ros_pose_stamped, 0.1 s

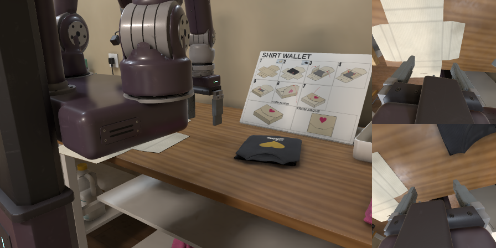R 349 -21 129, 0 0 -100, 0 -100 0, 94. L 346 280 216, 0 0 -100, 0 -100 0, 94. Base. Camera -318 -668 397, 65 70 -29, 72 -69 -4
right_pose: {position: {x: 0.3493, y: -0.0213, z: 0.1291}, orientation: {x: 1.000, y: 0.000, z: -0.001, w: 0.001}}
right_gripper: {position: 0.0940}
left_pose: {position: {x: 0.3463, y: 0.2796, z: 0.2157}, orientation: {x: 1.000, y: 0.000, z: -0.001, w: 0.001}}
left_gripper: {position: 0.0940}
base: {forward: 0.0000, left: 0.0000, turn_left: 0.000}

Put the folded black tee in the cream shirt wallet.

right_pose: {position: {x: 0.3643, y: -0.0369, z: 0.1245}, orientation: {x: 0.998, y: 0.070, z: -0.001, w: 0.001}}
right_gripper: {position: 0.0710}
left_pose: {position: {x: 0.3541, y: 0.2590, z: 0.2047}, orientation: {x: 0.999, y: -0.039, z: -0.001, w: 0.001}}
left_gripper: {position: 0.0710}
base: {forward: 0.0002, left: 0.0000, turn_left: 0.000}
